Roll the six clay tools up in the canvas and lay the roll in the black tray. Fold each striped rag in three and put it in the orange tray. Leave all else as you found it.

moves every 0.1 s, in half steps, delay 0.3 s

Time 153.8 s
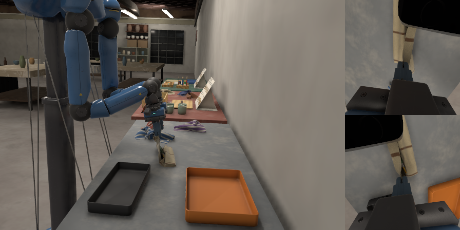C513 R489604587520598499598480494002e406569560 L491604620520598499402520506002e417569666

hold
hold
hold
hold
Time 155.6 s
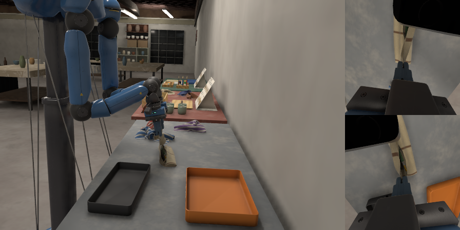C513 R490604587521598499598479494002e406569560 L491604620521598499402521506002e417569666

R504490500500500496500 L507476501500500496500
R503490501500500496500 L509476500
R504488500500500496500 L506478499500500496500
R504490498500500496500 L506478499500500496500
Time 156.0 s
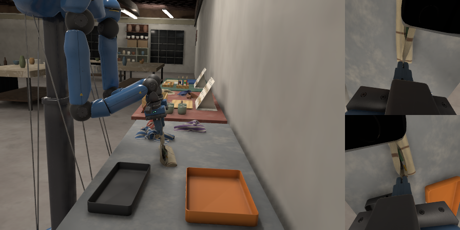C513 R491602587523597499597477494002e406569560 L493600620523597499403523506002e418569665

R504492498 L504482500
R502494499499500498500 L504484500501500497500
R503494501499500498500 L504488500
R501496502499500498500 L502492499499500498500
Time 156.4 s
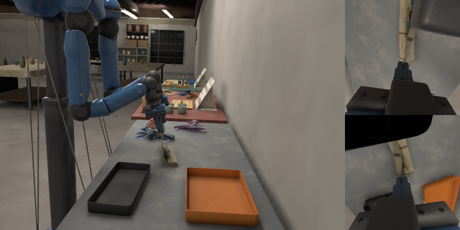C513 R492600587526596499596474494002e406569560 L494595620526597499404526506002e419569664

R500498500 L500496500
hold
hold
hold
